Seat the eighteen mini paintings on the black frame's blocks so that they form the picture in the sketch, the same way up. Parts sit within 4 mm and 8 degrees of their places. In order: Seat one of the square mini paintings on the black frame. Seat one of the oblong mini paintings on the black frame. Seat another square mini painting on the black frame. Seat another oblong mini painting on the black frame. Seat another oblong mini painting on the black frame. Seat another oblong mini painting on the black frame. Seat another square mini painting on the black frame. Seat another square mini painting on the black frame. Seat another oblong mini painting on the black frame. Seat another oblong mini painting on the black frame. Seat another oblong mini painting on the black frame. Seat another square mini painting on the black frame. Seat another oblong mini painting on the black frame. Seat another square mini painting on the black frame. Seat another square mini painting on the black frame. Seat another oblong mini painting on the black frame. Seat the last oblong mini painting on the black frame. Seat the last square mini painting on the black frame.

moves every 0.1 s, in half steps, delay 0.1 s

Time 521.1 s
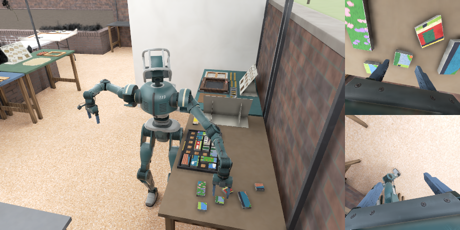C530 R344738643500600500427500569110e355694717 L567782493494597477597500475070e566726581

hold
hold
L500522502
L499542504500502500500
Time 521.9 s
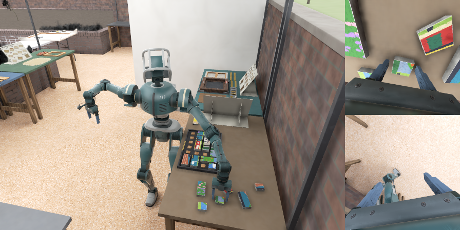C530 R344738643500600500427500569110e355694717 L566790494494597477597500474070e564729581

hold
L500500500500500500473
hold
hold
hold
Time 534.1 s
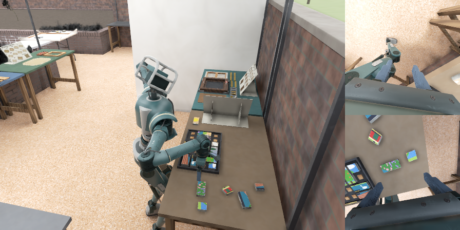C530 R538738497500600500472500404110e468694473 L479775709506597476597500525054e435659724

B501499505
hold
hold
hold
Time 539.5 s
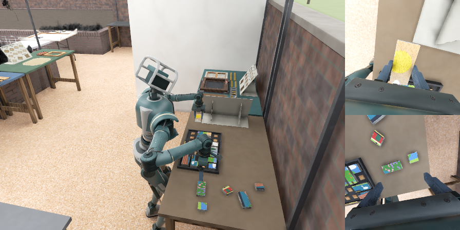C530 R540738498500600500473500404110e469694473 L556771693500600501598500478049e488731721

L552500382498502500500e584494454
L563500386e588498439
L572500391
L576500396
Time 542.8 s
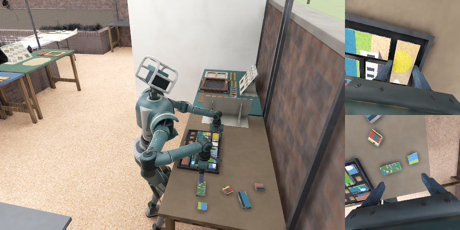C530 R540746495499600500475500403088e468693474 L585786648500600500597500477054e520734686

R501602465502492498500e496504503 L500434500
R501614464502492498500e506502499 L500414500
R499610464500494498500e512502496 L500394500
R502598467500494498500e520504495 L500382500500500500516e522438513
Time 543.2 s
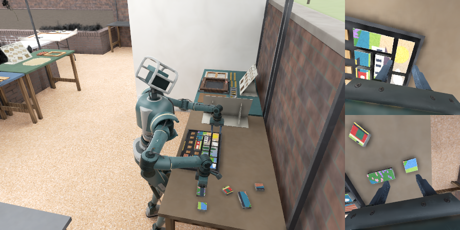C530 R539770487500600501481501402070e468694473 L585768648500600500597500477054e523727688

R500578472500494500500e522504495 L500374500e525410523
R499558480498496500500e520504495 L498372500e524386527
R501530490 L494372503500502502500e515376524
L486380514e504380526
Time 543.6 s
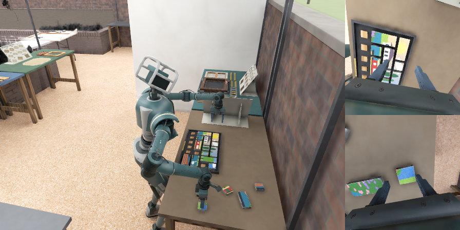C530 R539783482499600500484500401070e473695472 L585741648501600501597499476070e527705694

Re500500502 L461412542e472402556
L433450572e442436589
L418480592e427474597
L415494597e411484597
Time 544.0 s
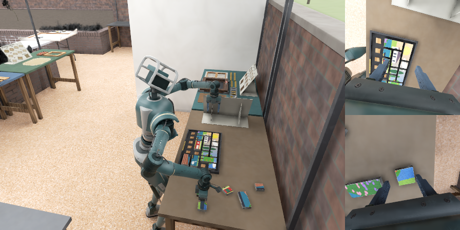C530 R539783482500600500484500401070e473695472 L573727662501600500597499476070e517690710

L412502595e403488588
L410502593
R500500500 L408502594
L408502594
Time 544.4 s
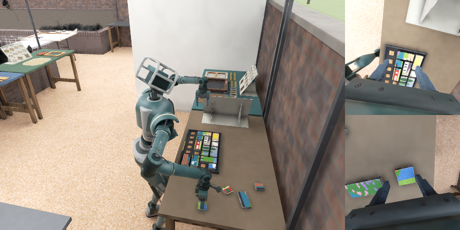C530 R539783482500600500484500401070e472695472 L554727682501600500597499476070e495689727

L405504590
L403502586
L398502583
L396502579
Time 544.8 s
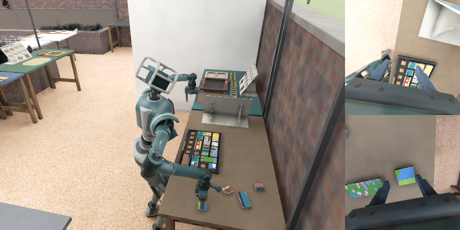C530 R539783482500600500484500401070e472695472 L533727701501600499597499476070e469692736

L393502573
L391502570502500502500
L388500564
L385500560
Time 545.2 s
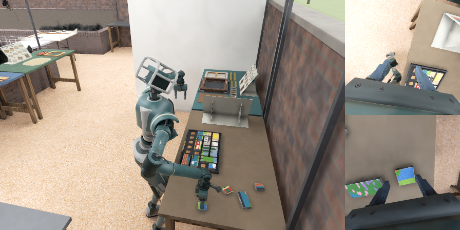C530 R539783482500600500484500401070e472695472 L509727716500600500597500476070e439694735

L385500556
L386504550e376498436
L401518540e394482432
L420532531e417482437
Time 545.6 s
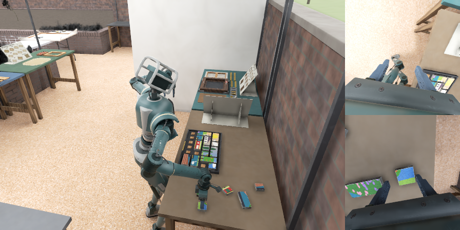C530 R539783482500600500484500401070e472695472 L485729727501600499597499476070e412693722

L452544519e448492457
L481546509
L497530505
L500510500
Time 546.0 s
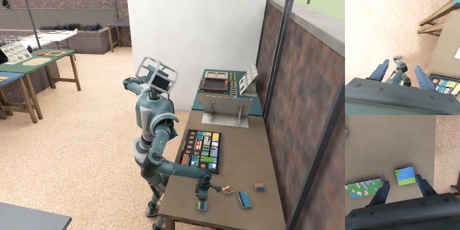C530 R539783482500600500484500401070e473695472 L478738730500600500597500476070e405692716

hold
L500500500
R500500498
R497504492
R492508487
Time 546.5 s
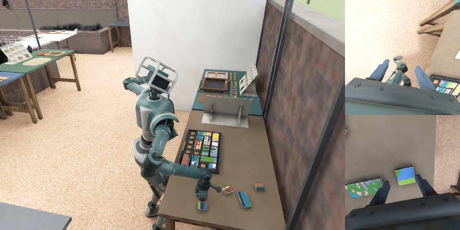C530 R539783482500600500484500401070e472695472 L478738730500600500597500476070e405692716

R492516489
R497524494
R502522500
R500516500
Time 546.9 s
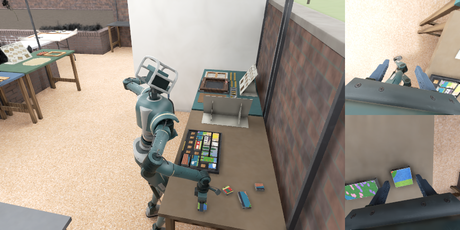C530 R538787480500600500484500401070e474695472 L478738730500600500597500476070e405692716

R500510500
hold
R500500500
R500498500502500500473
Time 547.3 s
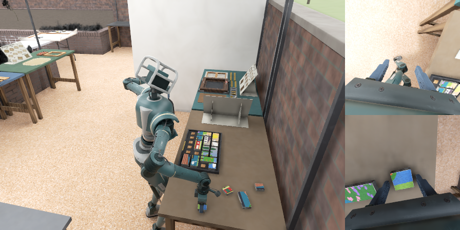C530 R538789480500600500484500401070e474695472 L479738730500600500597500476070e405692716

hold
hold
hold
hold
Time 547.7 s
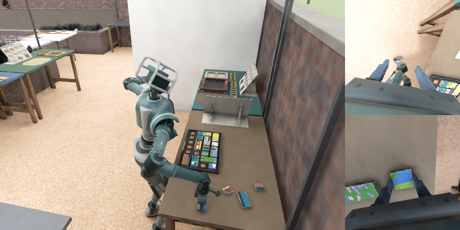C530 R538788480500600501484500401050e474695472 L479738730500600500597500476070e405692716

hold
R500500500498500500492
hold
hold
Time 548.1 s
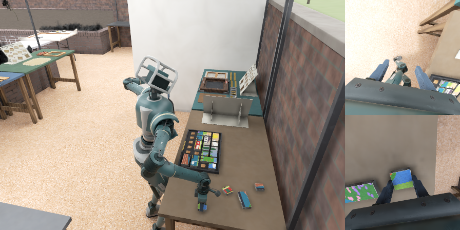C530 R538788480500600500484500401049e474695472 L479738730500600500597500476070e405692716

hold
hold
R500482500
R500460500e478502505
R498438502
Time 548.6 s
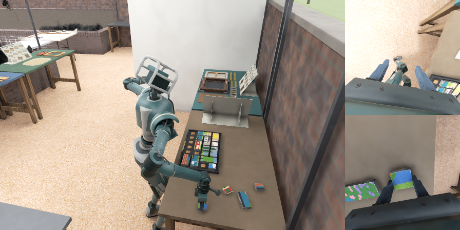C530 R538784480500600500484500401049e472695473 L479738730500600500597500476070e405692716

R502424512
R508430545
R517448580e516502496
R523472606500502500500e541510490
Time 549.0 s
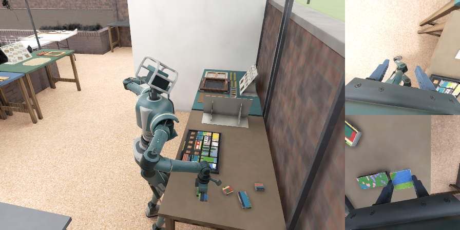C530 R540770490500600500484500401049e470694473 L478738730500600500597500476070e405692716

R524490616e567510489
R525500620500502502500e589508490
R527500621
R531500619500504500500
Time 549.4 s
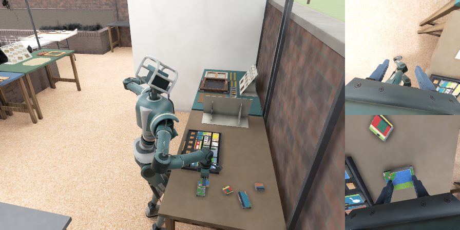C530 R546769515500600499482499402049e489696471 L478738730500600500597500476070e405692716

R533500619
R527500619502504500500
R519500621
R505498621500504500500
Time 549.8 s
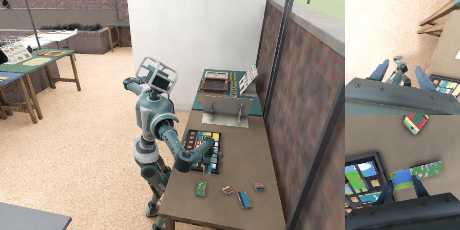C530 R553769542500600500479500402049e518697477 L479738730500600500597500476070e405692716

R494500616e618504566
R486512603e601506571
R488524585502502500500e578514564
R491538552e547522546
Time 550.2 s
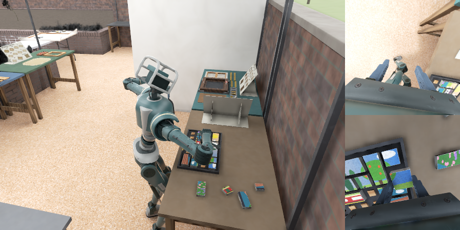C530 R551772565500600500478499403049e540700492 L479738730500600500597500476070e405692716

R495542523e522520525
R499528506e507508507
R500510500
hold
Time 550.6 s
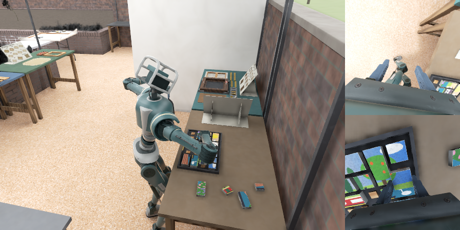C530 R550777568500600500477500403049e543702495 L478738730500600500597500476070e405692716

hold
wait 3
R502520498
R503538494
R501538496
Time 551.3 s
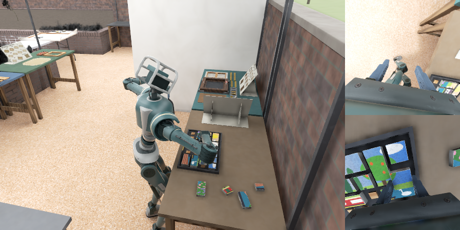C530 R550780567500600500477500403049e543704495 L478738730500600500597500476070e405692716

R500528500
R500520500
R500516500
hold
